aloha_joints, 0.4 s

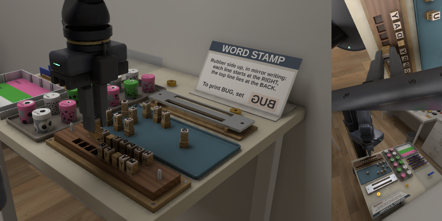R joints 40 20 121 0 39 72, 277 -181 82, 0 1 -100, 93 -38 -1, 12. Torso joints 500. Base. Camera -165 -457 333, 86 30 -41, 34 -94 1
[0.698, 0.356, 2.116, 0.006, 0.677, 1.254, 0.11, 0.500, 0.000, 0.000, 0.000]

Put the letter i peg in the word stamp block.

[0.699, 0.355, 2.124, 0.006, 0.670, 1.262, 0.08, 0.500, 0.000, 0.000, 0.000]
